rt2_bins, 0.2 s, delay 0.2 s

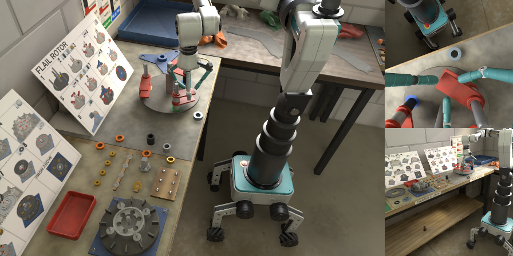R 397 1 884, -6 -4 -100, 86 50 -7, 42, tips 0 -28 167, 24 11 167, -25 10 167. Base. Camera 385 867 1624, -1 -68 -73, -100 -5 5

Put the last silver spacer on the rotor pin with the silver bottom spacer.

0 128 128 151 128 128 128 184 128 128 128 128 128 128 129 128 127 128 128 128
